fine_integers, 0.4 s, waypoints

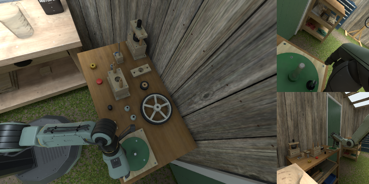R 604 -354 867, 3 -1 -100, -15 -99 0, 82, tips 20 -13 147, 20 123 149, 8 53 89, -13 48 79. Camera 634 -290 1563, 25 29 -92, 89 -44 11
60365,-35386,86652,31263,-2278,436,8203,1974,-1312,14736,1972,12335,14897,798,5267,8931,-1337,4820,7945

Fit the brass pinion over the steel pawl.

60024,-33044,87582,31272,-2144,574,6643,1979,-135,14855,1973,11665,15018,799,5267,8901,-1339,4871,7790
